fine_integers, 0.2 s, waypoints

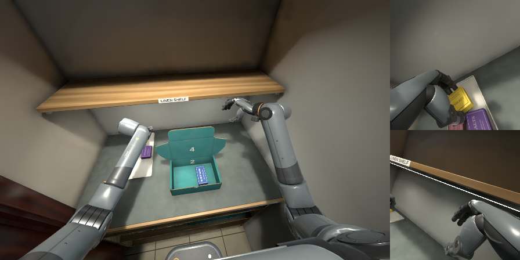R 626 -243 1125, 34 45 -83, 85 23 47, 52, tips 17 13 123, 27 81 125, 6 81 125, -16 81 121. L 693 238 940, 3 1 -100, -96 -27 -4, 50, tips 17 -16 124, 27 -83 125, 6 -83 125, -16 -81 121. Base. Camera 131 -11 1524, 71 -9 -70, -13 -99 0
62569,-24336,112489,17096,24457,9190,5198,1662,1254,12343,2665,8098,12510,560,8104,12479,-1561,8071,12096,69292,23846,93992,-24734,18846,-301,5007,1656,-1615,12381,2683,-8287,12496,560,-8257,12476,-1566,-8132,12111,0,0,0

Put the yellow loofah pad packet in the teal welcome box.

62559,-24333,112485,17098,24444,9182,5211,1669,1230,12342,2634,8119,12510,560,8070,12475,-1563,8040,12095,62431,23040,94375,-23668,20256,-209,3538,1767,-2627,12269,2600,-7559,12467,560,-7967,12444,-1585,-7932,12095,-15,0,4
